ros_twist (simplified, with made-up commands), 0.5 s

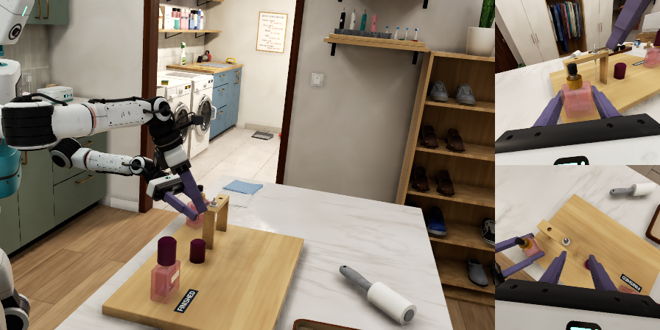R 568 -364 159, 46 -5 -89, -13 -99 -1, 56. L 620 -223 70, 54 -79 -29, -83 -56 0, 66. Camera 244 -1423 603, 37 88 -29, 93 -36 9

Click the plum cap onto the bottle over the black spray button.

right_twist: {linear: {x: -0.026, y: -0.081, z: -0.092}, angular: {x: 0.01, y: 0.08, z: -0.20}}
right_gripper: {position: 0.056}
left_twist: {linear: {x: 0.000, y: 0.000, z: 0.000}, angular: {x: 0.00, y: 0.00, z: 0.00}}
left_gripper: {position: 0.052}
